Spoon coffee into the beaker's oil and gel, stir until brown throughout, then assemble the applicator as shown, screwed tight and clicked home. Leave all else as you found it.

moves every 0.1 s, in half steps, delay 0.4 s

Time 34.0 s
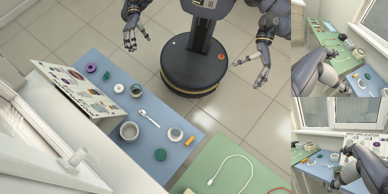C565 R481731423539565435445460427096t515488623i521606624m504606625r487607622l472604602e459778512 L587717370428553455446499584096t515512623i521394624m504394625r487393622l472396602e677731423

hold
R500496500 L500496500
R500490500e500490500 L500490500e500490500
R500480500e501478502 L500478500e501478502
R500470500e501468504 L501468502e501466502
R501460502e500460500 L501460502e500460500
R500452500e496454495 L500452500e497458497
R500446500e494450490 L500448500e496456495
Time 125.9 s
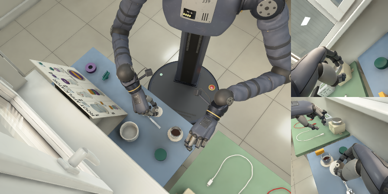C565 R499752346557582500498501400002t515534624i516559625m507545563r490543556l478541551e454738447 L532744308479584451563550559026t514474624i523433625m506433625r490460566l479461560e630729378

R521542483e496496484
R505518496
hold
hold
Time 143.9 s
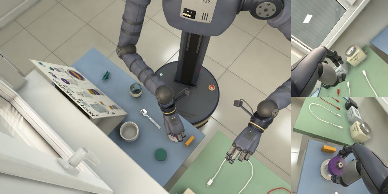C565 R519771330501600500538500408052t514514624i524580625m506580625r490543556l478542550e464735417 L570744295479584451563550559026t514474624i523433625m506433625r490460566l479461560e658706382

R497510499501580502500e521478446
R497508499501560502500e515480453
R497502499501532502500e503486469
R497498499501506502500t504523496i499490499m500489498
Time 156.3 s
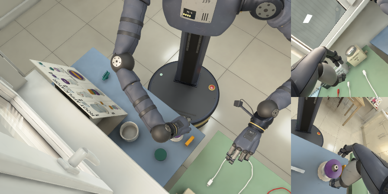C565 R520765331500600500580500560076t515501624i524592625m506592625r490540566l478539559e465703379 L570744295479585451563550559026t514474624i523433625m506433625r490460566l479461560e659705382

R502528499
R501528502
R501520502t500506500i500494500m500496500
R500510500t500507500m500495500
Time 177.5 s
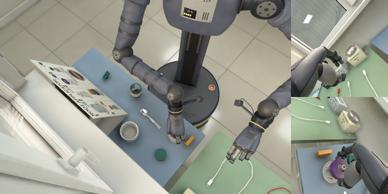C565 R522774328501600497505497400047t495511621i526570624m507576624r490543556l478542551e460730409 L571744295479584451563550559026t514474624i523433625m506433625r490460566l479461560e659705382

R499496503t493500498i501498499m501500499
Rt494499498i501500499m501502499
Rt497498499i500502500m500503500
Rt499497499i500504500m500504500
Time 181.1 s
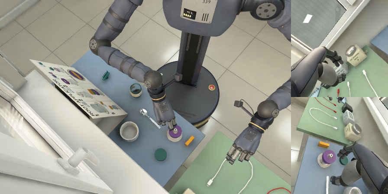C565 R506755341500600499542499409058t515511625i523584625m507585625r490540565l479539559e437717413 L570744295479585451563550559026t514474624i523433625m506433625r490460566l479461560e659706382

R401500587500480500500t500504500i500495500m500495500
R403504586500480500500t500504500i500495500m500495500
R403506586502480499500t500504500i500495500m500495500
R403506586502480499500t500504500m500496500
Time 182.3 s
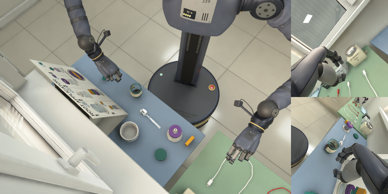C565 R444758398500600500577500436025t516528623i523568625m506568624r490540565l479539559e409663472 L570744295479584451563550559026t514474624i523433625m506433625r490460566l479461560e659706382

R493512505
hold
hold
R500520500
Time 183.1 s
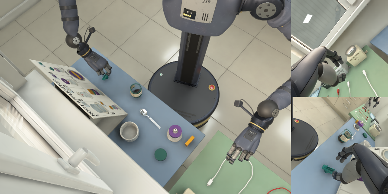C565 R431767410500600500585500448034t515522625i523571625m506571625r490540566l479539560e409661473 L571744295479584451563550559026t514474624i523433625m506433625r490460566l479461560e659706382

R502538499
R501524502
hold
R500500500
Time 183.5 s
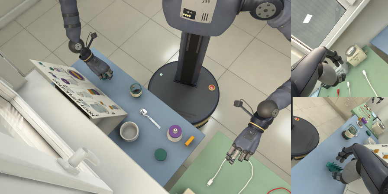C565 R431778410500600500585500448034t515522625i523571625m506571625r490540566l479539560e409668470 L570744295479585451563550559026t514474624i523433625m506433625r490460566l479461560e659706382

hold
hold
hold
Rt500506500i500495500m500495500
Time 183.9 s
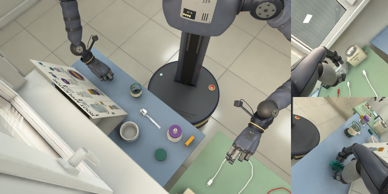C565 R431782410500600500585500448034t515522625i523571625m506571625r490540566l479539560e409672469 L570744295479585451563550559026t514474624i523433625m506433625r490460566l479461560e659706382

R500500500
Rt500506500i500495500m500495500
Rt500505500i500495500m500495500
Rt500505500i500495500m500495500
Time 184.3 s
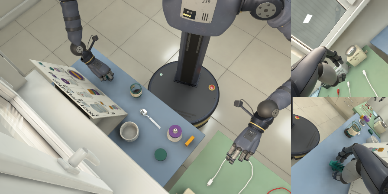C565 R431782410500600500585500448034t515522625i523571625m506571625r490540566l479539560e409672469 L570744295479585451563550559026t514474624i523433625m506433625r490460566l479461560e659706382

Rt500504500i500495500m500495500
Rt500505500i500495500m500495500
Rt500501500i500495500m500495500
Rt500507498i500497499m500497499
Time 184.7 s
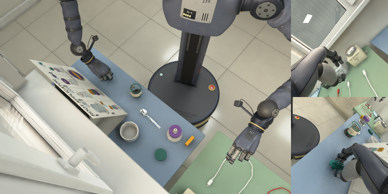C565 R431782410500600500585500448020t515530625i523564625m506564625r490540566l479539560e409672469 L570744295479585451563550559026t514474624i523433625m506433625r490460566l479461560e659706382

Rt502520492i499492496m500492495r500500498l500500498
Rt504532486i498487494m499488493r500500497
Rt504533484i497485493m499486492l501500497
Rt504531485i497484493m499485492r500500497l501501497
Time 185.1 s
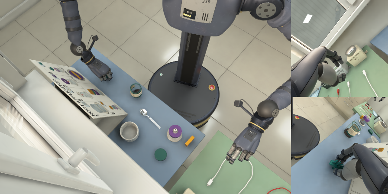C565 R431782410500600500585500448014t515531625i524560626m506560626r490540566l479539560e409672469 L570744295479585451563550559026t514474624i523433625m506433625r490460566l479461560e659706382

Rt504531486r500500497
Rr500500497l500500498
Ri497484494m498484492r500500497l500500498
hold
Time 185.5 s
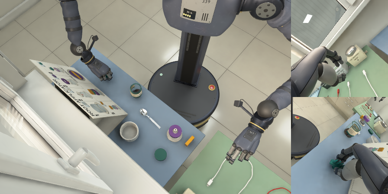C565 R431782410500600500585500448010t515535624i524560625m506560625r490540563l479539557e409672469 L570744295479585451563550559026t514474624i523433625m506433625r490460566l479461560e659706382

R500486500r500501497l500501498
R500462500
R507438495
R518424486500502500500r499501499l500501498
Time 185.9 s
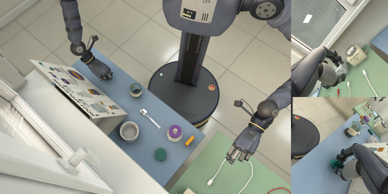C565 R431782410500600500585500448010t515535624i524560625m508560625r491540560l479540554e409672469 L570744295479585451563550559026t514474624i523433625m506433625r490460566l479461560e659706382

R540426465500504500500
R565438442500504500500
R584454425500504500500r500501499
R592466418499506498500
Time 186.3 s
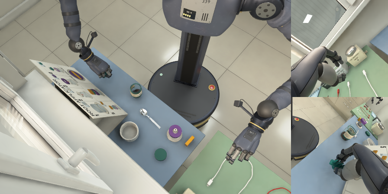C565 R432772409500600500585500447010t515535624i524560625m507560625r491541557l479541552e409667471 L570744295479585451563550559026t514474624i523433625m506433625r490460566l479461560e659706382

R595476414501506497500e492566449
R595482414502506499500
R595484414500506500500
R596488416500506500500
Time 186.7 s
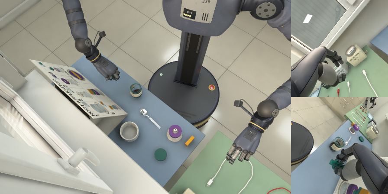C565 R446760396499600500584500445010t515535624i524560625m507560625r490542556l478541551e409665471 L570744295479585451563550559026t514474624i523433625m506433625r490460566l479461560e659706382

R596490416498506501500
R595492414498506501500
R595494414499506498500
R596498416499506498500
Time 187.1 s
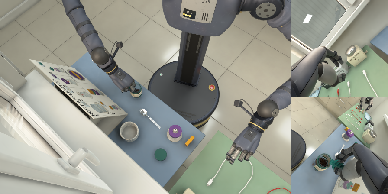C565 R467756378500600500581500442010t515535624i524560625m507560625r490542556l478541551e408681457 L570744295479585451563550559026t514474624i523433625m506433625r490460566l479461560e659706382

R597500415498506501500
R597502415498506501500e567542393
R596506416
R594510417500504500500t505531486r500501500
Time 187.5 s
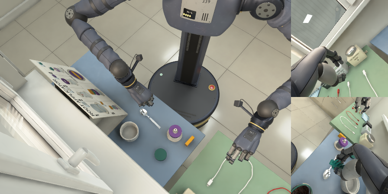C565 R485755361500600500579500439010t515535624i524560625m507560625r490542556l478541551e414697435 L570744295479585451563550559026t514474624i523433625m506433625r490460566l479461560e659706382

R583514428500506500500
R564520444498506501500
R538518465
R516510485497502499500
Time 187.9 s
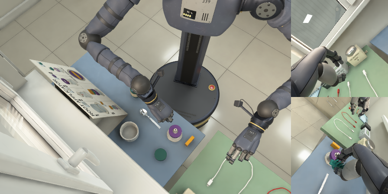C565 R508756341500600500577500436010t515535624i524560625m507560625r490542556l478541551e428707412 L570744295479585451563550559026t514474624i523433625m506433625r490460566l479461560e659705382

hold
hold
hold
hold
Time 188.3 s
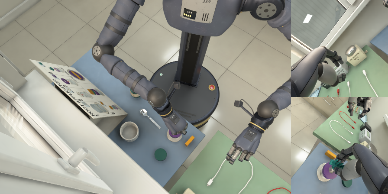C565 R520759330499600500574501433010t516535624i524560625m507560625r490543556l478541551e442712399 L571744295479585451563550559026t514474624i523433625m506433625r490460566l479461560e659706382

R492508501
R486514502502500499500
R487512501
hold
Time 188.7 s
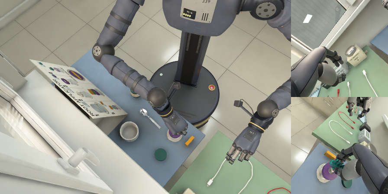C565 R520760330500600500574500433010t516535624i524560625m507560625r490543556l478541551e443712399 L570744295479585451563550559026t514474624i523433625m506433625r490460566l479461560e659705382

hold
hold
R500502500
R500506500
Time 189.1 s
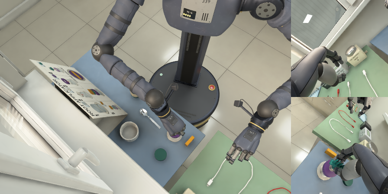C565 R518762330500600500574500433010t516535624i524560625m507560625r490543556l478541551e442712400 L570744295479585451563550559026t514474624i523433625m506433625r490460566l479461560e659705382

R500510500
R500512500
R500512500
R501512502
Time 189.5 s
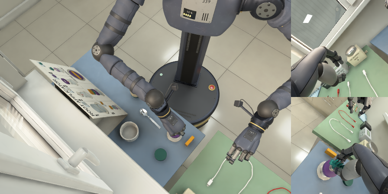C565 R518762330500600500574500433010t516535624i524560625m507560625r490543556l478541551e442712400 L570744295479585451563550559026t514474624i523433625m506433625r490460566l479461560e659705382

R500514500
R500518500
R500518500
R500520500t506531485
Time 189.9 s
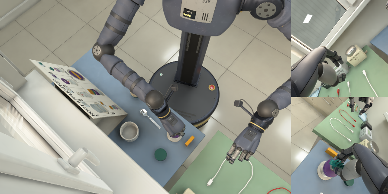C565 R518764330501600500574500433010t516535624i524560625m507560625r490543556l478541551e442713401 L570744295479584451563550559026t514474624i523433625m506433625r490460566l479461560e659705382

R500524500
R500528500
R500530500t503532485m498485493
R501528502
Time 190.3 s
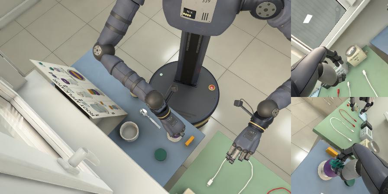C565 R518765330501600500574499433010t516535624i524559625m507560625r490543556l478541551e443714401 L570744295479584451563550559026t514474624i523433625m506433625r490460566l479461560e659705382

R498532501
R499502498
hold
hold
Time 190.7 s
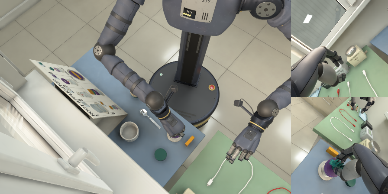C565 R518766330501600499574499433010t516534624i524559625m507559624r490543556l478541551e443714401 L570744295479584451563550559026t514474624i523433625m506433625r490460566l479461560e659705382

hold
hold
hold
hold
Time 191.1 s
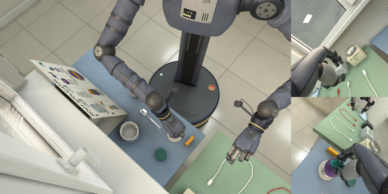C565 R518766329500600500574500433010t515534624i524559625m506559625r490543556l478541551e443714401 L571744295479585451563550559026t514474624i523433625m506433625r490460566l479461560e659706382

hold
R500500500
hold
hold
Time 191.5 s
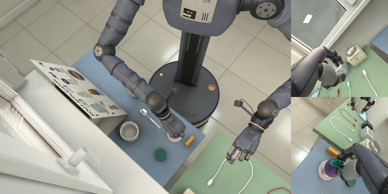C565 R518766329501600500574500433010t515534624i524559625m506559625r490543556l478541551e443714401 L571744295479584451563550559026t514474624i523433625m506433625r490460566l479461560e659705382

hold
hold
Rt502518494i498491497m499491496
Rt500502500i500499500m500499500
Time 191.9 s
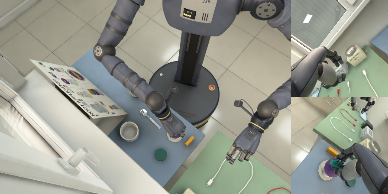C565 R518766329500600500574500433010t515534624i524559625m506559625r490543556l478541551e443714401 L570744295479585451563550559026t514474624i523433625m506433625r490460566l479461560e659705382

Rt500499500i500501500m500501500
Rt500498500i500503500m500503500
Rt500497499i500504499m500504499
Rt500493500i500507500m500507500r500499502l500499501
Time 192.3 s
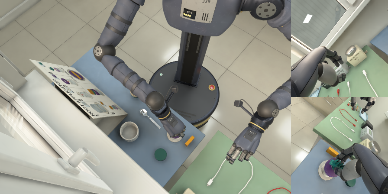C565 R518766329500600500574500433011t515534624i524560625m506560625r490543556l478541551e443714401 L570744295479585451563550559026t514474624i523433625m506433625r490460566l479461560e659705382

Rt500491500m500507500l500499503
Rt500494500r500498506l501498507
Rt500498500i500502500r500499504
Rl500500503
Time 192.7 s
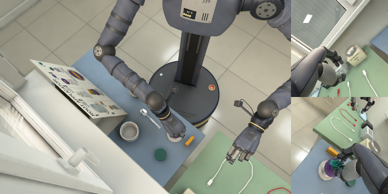C565 R518766329500600500574500433017t515531624i524563625m506563625r490543556l478541551e443714401 L570744295479585451563550559026t514474624i523433625m506433625r490460566l479461560e659705382

Rr500500502l500500502
Rl500500502
Rr500500502
Rr500500502
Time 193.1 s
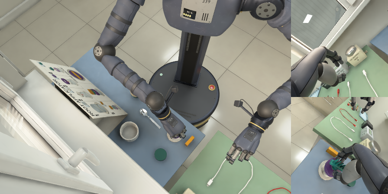C565 R518766329500600500574500433030t515524624i524569625m506569625r490541562l479539557e443714401 L570744295479585451563550559026t514474624i523433625m506433625r490460566l479461560e659705382

Rr500500502
R500488500
R498464501r500499501
R496440501
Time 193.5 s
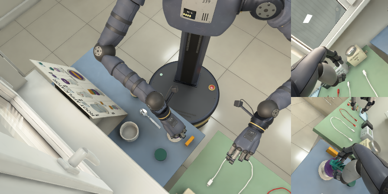C565 R518766329500600500574500433030t515524624i524569625m506569625r490541564l478539559e443714401 L570744295479585451563550559026t514474624i523433625m506433625r490460566l479461560e659705382

R499422503
R515412494t500499500i500501500m500501500
R544412476501502502500
R567446464501504502500
